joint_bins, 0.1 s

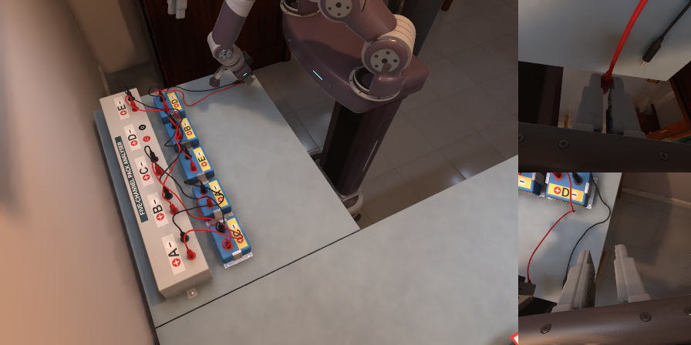R joints 32 7 25 108 -149 -33 -81, 415 -337 259, 31 14 -94, 41 -91 0, 25. L joints -46 51 15 90 -137 -42 15, 261 -161 78, -43 -21 -88, 14 -98 16, 11. Torso joints 795. Base. Camera 614 655 870, -24 -49 -84, -90 43 0

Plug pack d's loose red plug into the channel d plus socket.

128 128 128 128 128 128 128 68 132 107 135 142 143 143 104 0 128 128 128 128
